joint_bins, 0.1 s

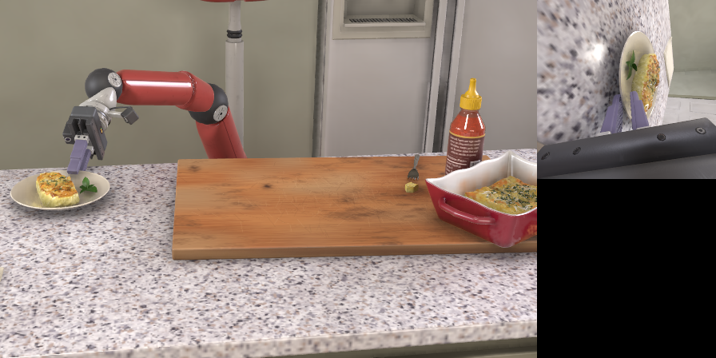R joints 63 28 -37 52 51 53 51, 222 -690 936, 41 -76 -51, 24 -45 86, 13. Torso joints 177. Camera 1378 -1651 1539, -54 75 -39, 80 59 2

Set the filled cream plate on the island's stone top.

127 126 128 129 127 128 128 46 128
